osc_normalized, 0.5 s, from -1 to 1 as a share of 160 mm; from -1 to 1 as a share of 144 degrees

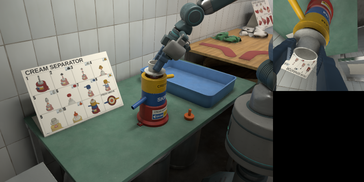R 458 329 277, 40 28 -87, -56 83 0, 57. Base. Camera 36 1102 637, 50 -73 -47, -83 -56 0

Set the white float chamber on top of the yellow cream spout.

[0.012, -0.003, -0.065, 0.000, 0.000, 0.000, -0.15, 0.000, 0.000, 0.000]
